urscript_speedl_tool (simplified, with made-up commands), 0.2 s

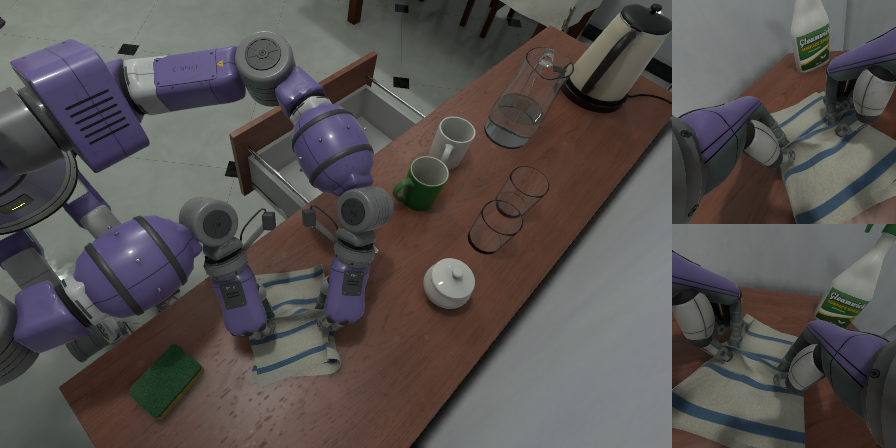R -59 690 213, 28 96 4, 17 0 -99, 0, tips 16 35 124, 17 53 125, 6 44 66, -10 42 59. L 31 689 226, -28 96 -3, -10 0 99, 0, tips 17 -35 124, 17 -53 125, 6 -44 66, -10 -42 59. Camera 1545, 7 85 52, 100 -8 0

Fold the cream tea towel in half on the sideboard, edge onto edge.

right: speedl(in_tool([0.000, 0.000, 0.000, 0.00, 0.00, 0.00]), a=5)
right: rq_move(255)
right: set_thumb([0.000, 0.000, 0.000])
right: set_index([0.000, 0.000, 0.000])
right: set_middle([0.000, 0.001, 0.013])
right: set_ring([0.000, -0.003, 0.008])
left: speedl(in_tool([0.000, 0.000, 0.000, 0.00, 0.00, 0.00]), a=5)
left: rq_move(255)
left: set_thumb([0.000, 0.006, 0.001])
left: set_index([-0.001, -0.005, 0.003])
left: set_middle([0.000, -0.001, 0.007])
left: set_ring([0.000, 0.003, 0.008])
